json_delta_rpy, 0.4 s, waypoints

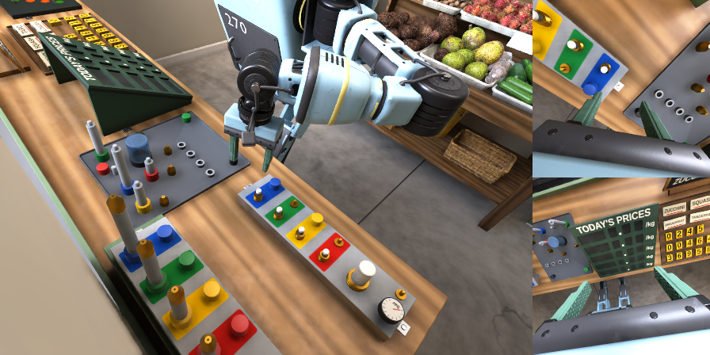R 438 -193 374, 0 0 -100, 0 -100 0, 110. L 389 340 99, 0 0 -100, 44 -90 0, 66. Base. Camera 739 676 575, -53 -43 -73, -72 68 12

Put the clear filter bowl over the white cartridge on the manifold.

{"right": {"position": {"x": -0.1, "y": 0.0, "z": 0.0}}, "left": {"position": {"x": 89.1, "y": -135.7, "z": 7.2}, "rotation": {"roll": 0.1, "pitch": 0.0, "yaw": 21.3}}}
